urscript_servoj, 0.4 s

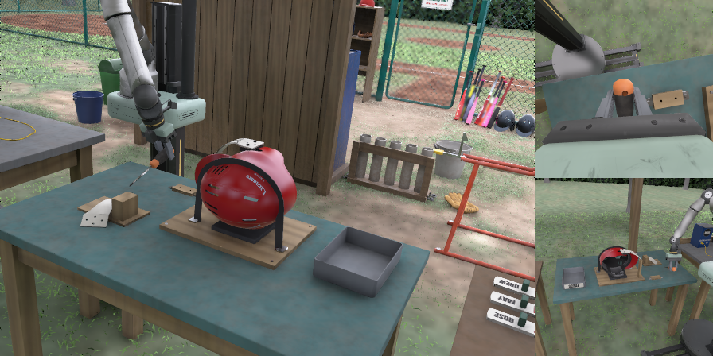R joints -21 45 28 122 -3 29 51, 256 313 92, -36 8 -93, 9 99 5, 33. Torso joints 539. Base. Camera 1493 1333 656, -83 -42 -37, -48 87 8
servoj([-0.3718, 0.7823, 0.4821, 2.1317, -0.0473, 0.5092, 0.8880])
rq_move(179)
set_torso([0.539])
set_base([0.000, 0.000, 0.0000])

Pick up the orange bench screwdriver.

servoj([-0.0633, 0.8708, 0.6803, 1.9952, 0.1693, 0.8205, 0.7396])
rq_move(255)
